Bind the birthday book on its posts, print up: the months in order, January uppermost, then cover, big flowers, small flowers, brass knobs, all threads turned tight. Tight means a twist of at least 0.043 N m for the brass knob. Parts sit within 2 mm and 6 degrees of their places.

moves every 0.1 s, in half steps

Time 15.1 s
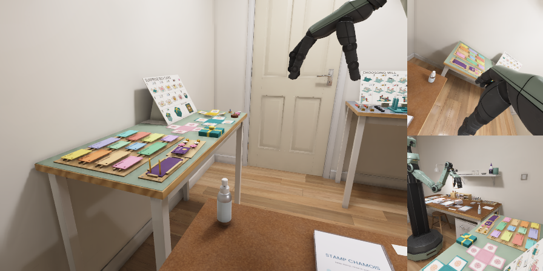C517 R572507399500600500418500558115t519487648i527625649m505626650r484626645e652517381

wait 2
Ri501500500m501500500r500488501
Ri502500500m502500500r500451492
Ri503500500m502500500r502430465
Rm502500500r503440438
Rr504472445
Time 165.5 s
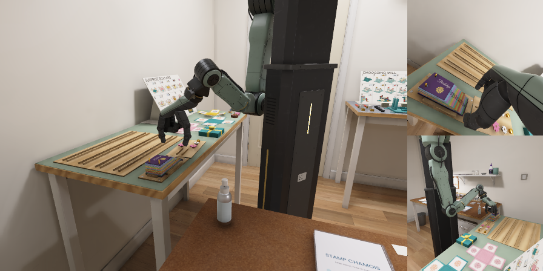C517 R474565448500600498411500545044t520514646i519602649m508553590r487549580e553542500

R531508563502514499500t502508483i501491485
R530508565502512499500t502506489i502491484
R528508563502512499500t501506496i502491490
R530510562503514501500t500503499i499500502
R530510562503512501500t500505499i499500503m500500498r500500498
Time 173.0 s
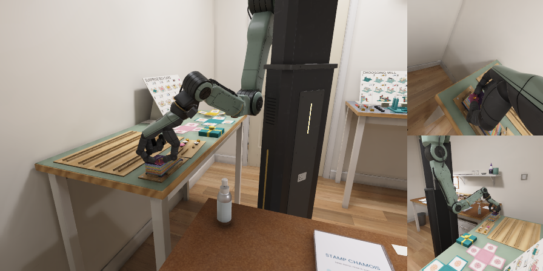C517 R464574417500600500400500501011t522534629i524575631m508554576r487552568e544539488

Rt500498500i499503500m500500501r500499501
Rt500495500i499507499m500499506r500498505
Rt500493501i499508499m500498509r500497508
Rt500495500m500498509r500498508
Rt500498499m500500507r500499506
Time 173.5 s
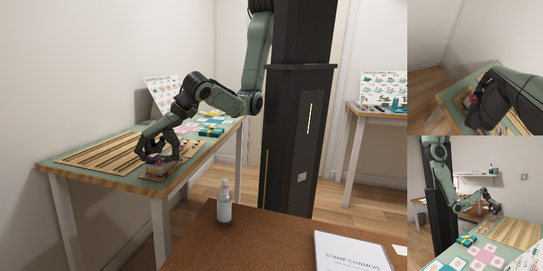C517 R464574417500600500400500501022t522527629i523584630m508552584r487549575e544539488

Rr500500504
Rt500501500m500500503
R501488502
R502470506m500500501
R504466527500504500500
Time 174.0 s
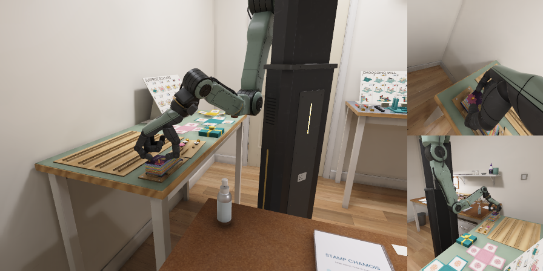C517 R464570418500600499400500501022t522528629i523585630m508552589r487549579e544539488

R510476561500510500500
R517490585500518500500
R519500599502526499500
R518504601502530499500
R518504601502534499500
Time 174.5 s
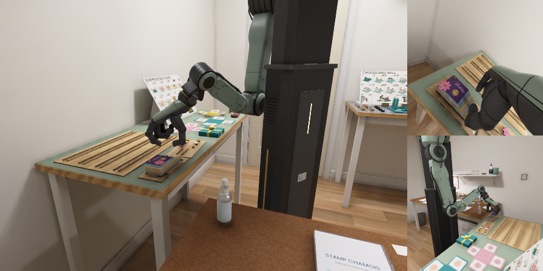C517 R468567438500600499401500517022t522528629i523585630m508552589r487549579e552542499

R518504601503536501500
R519504603503538501500
R519506603503536501500
R518506601502534499500
R518510597502532499500
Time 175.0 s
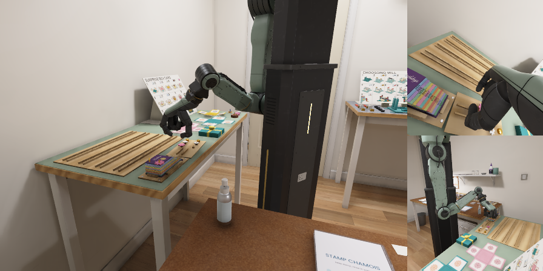C517 R473568468500600499414500551022t522528629i523585630m508552589r487549579e561543510

R515520586503526501500
R510530564503518501500
R506536534
R502530511
R501514502
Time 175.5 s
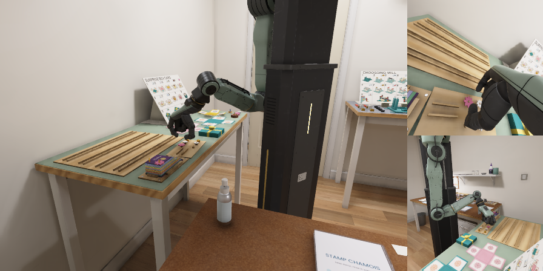C517 R476575483500600500422500562022t522528629i523585630m508552589r487549579e569542516

hold
R500500500
hold
R498506501
R498516501
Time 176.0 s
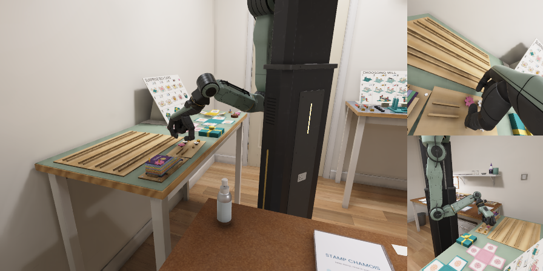C517 R475577483500600500422500562022t522528629i523585630m508552589r487549579e569542516

R500522500500502500500
R500522500
R499520498
R500518500
R500514500
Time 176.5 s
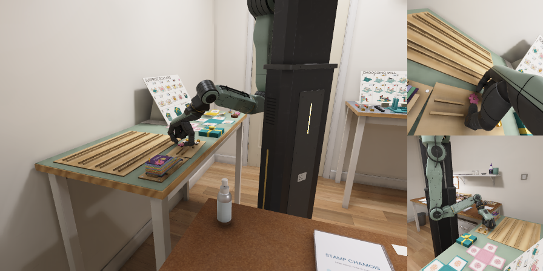C517 R475583483500600500422500563022t522528629i523585630m508552589r487549579e570542517

hold
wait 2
Rt500503500i500497500
Rt500505500i500495501
hold
Ri500495500
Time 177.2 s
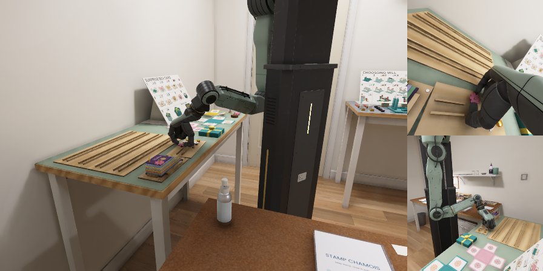C517 R475583483500600500422500563017t522531629i523581631m508552589r487549579e570542517

Ri501494500
Rt500501500i501494500
Rt500502500i501495500
Rt500499499i500499499
Rt500502498i500498498m500500499r500500499
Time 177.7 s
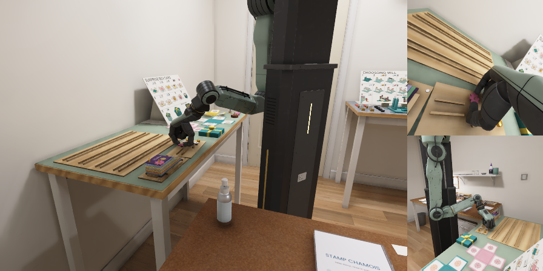C517 R475583483500600500422500563012t522533629i524575631m508552589r487549579e570542517

Rt501503498i501497498m500500496r500500496
Rt501504499
Ri501496499m500500496r500500496
R500494500t500503499m500500496r500500497
R500484500m500500496r500500497
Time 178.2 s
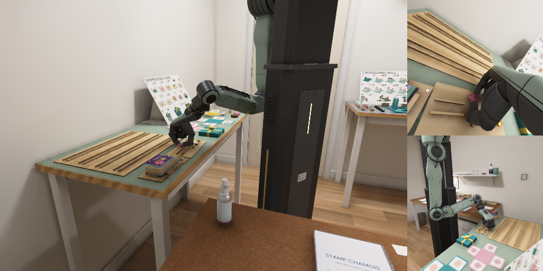C517 R475583483500600500422500563010t523535629i524575630m508553584r487549574e570542517

R499466498m500500496r500501497
R499450498
R493446483500496500500m500500496r500501497
R485454457500488500500t500504498i500494498r500501497
R478468433500480500500
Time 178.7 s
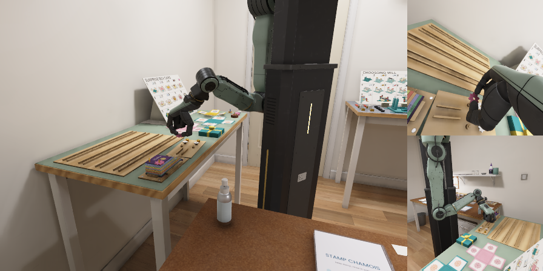C517 R474571478499600500420499560009t522535629i524575631m508553578r487550570e565542513

R471484415500472500500m500501498r500501498
R470496409500466500500
R470498407499464498500
R470498407499462498500
R467498406498460501500
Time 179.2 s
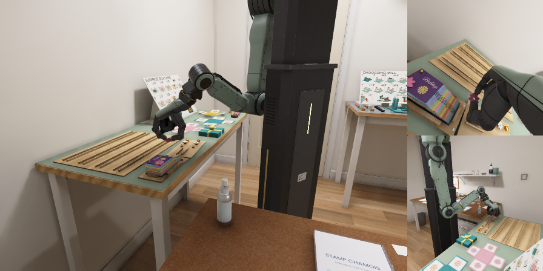C517 R466568453500600501405500532010t522535629i524574631m508554576r487551568e554542503

R467500406498462501500
R470498407498466501500
R471498408498472501500
R470498414498480501500
R476504429497488499500
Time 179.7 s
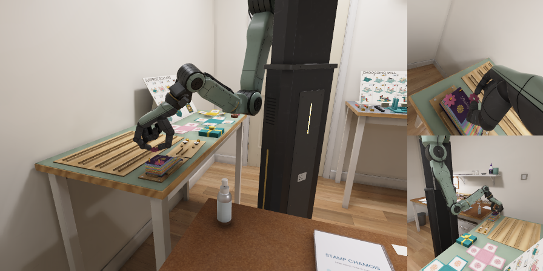C517 R458568428500600501400500503010t522535629i524574631m508554576r487551568e543539490

R484514455497494499500
R494516480
R498508494
hold
hold
